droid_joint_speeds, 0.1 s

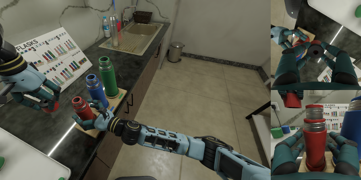R joints 32 16 -75 108 -22 -17 146, 390 209 960, 43 90 0, 90 -43 0, 69, tips 19 -42 131, 19 43 132, -19 42 131, -19 -43 132. L joints 90 74 -62 125 -73 113 146, 356 286 1074, -1 0 -100, -2 100 0, 24, tips 19 20 130, 19 -21 131, -19 -21 131, -19 20 131. Torso joints 668. Base. Camera 133 0 1368, 68 -2 -74, -3 -100 0

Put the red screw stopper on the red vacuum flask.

[0.00, -0.01, -0.01, -0.01, 0.00, -0.01, 0.00, 0.38, 0.000, 0.000, 0.000, 0.000, 0.000, 0.000, 0.000, 0.000, 0.000, 0.000, 0.000, 0.000, 0.66, -0.67, -0.78, -0.36, 0.04, -0.24, 0.60, 0.92, 0.000, 0.000, 0.000, 0.000, 0.000, 0.000, 0.000, 0.000, 0.000, 0.000, 0.000, 0.000, 0.001, 0.000, 0.000, 0.00]
